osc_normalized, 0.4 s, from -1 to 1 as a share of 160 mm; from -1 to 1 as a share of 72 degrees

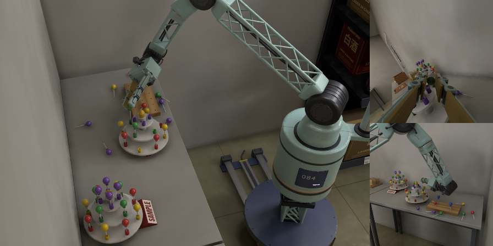R 26 -808 196, 98 -15 -9, -18 -79 -58, 23. Base. Camera 1372 -430 1397, -72 -7 -69, -11 99 0

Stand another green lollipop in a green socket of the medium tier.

[-0.004, 0.000, -0.038, 0.000, 0.000, 0.000, 1.00, 0.000, 0.000, 0.000]
